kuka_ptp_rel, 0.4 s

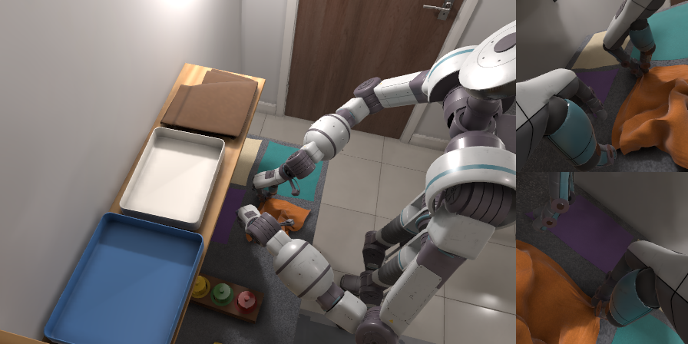R joints 37 34 -66 109 7 -73 65, 559 -34 24, 1 0 -100, 100 6 1, 0, tips 20 49 153, 30 60 154, 6 59 153. L joints 18 32 -24 108 46 -67 -20, 570 144 70, 2 -1 -100, -66 75 -2, 46, tips 21 -25 153, 30 -91 155, 6 -91 155. Torso joints 568. Base. Camera 420 898 1522, 10 -57 -82, -97 -23 4

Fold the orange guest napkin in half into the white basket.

R: GRIP(0.2)
L: PTP_REL {A1 -3.80, A2 -2.01, A3 2.61, A4 4.14, A5 -10.34, A6 -1.02, A7 12.56}
L: GRIP(45.9)
